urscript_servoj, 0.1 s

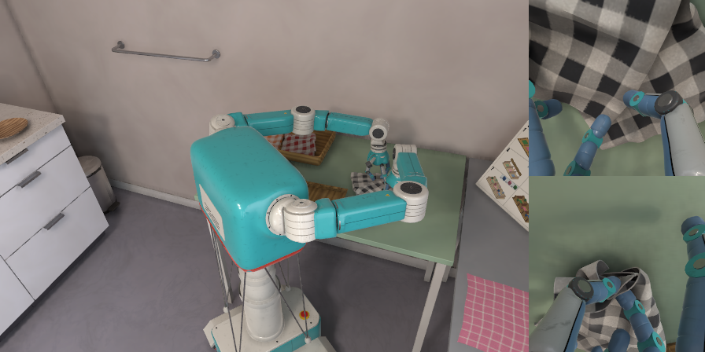R joints 84 37 -79 75 92 -76 -93, 549 -122 38, 3 11 -99, -84 54 4, 0, tips 0 -4 122, 76 0 122, 0 6 121, -75 0 122. L joints 89 10 -72 41 90 -82 28, 570 -4 42, -2 -11 -99, -95 32 -2, 21, tips 0 17 123, 96 0 109, 0 -17 123, -96 0 109. Torso joints 375. Base. Camera -340 -948 1095, 31 72 -62, 88 -46 -9
servoj([1.4663, 0.6489, -1.3719, 1.3114, 1.6116, -1.3193, -1.6249]) # right
rq_move(255) # right
set_thumb([0.000, -0.004, 0.122]) # right
set_index([0.076, 0.000, 0.122]) # right
set_middle([0.000, 0.006, 0.121]) # right
set_ring([-0.075, 0.000, 0.122]) # right
servoj([1.5518, 0.1731, -1.2631, 0.7128, 1.5736, -1.4299, 0.4917]) # left
rq_move(213) # left
set_thumb([0.000, 0.017, 0.123]) # left
set_index([0.096, 0.000, 0.109]) # left
set_middle([0.000, -0.017, 0.123]) # left
set_ring([-0.096, 0.000, 0.109]) # left
set_torso([0.375])
set_base([0.000, 0.000, 0.0000])

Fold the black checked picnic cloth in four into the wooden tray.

servoj([1.4749, 0.6519, -1.3683, 1.3123, 1.6165, -1.3256, -1.6251]) # right
set_thumb([0.000, 0.012, 0.111]) # right
set_index([0.075, 0.000, 0.121]) # right
set_middle([0.000, -0.014, 0.107]) # right
servoj([1.5573, 0.1819, -1.2541, 0.7264, 1.5716, -1.4402, 0.4991]) # left
rq_move(212) # left
set_ring([-0.097, 0.000, 0.109]) # left
set_torso([0.371])
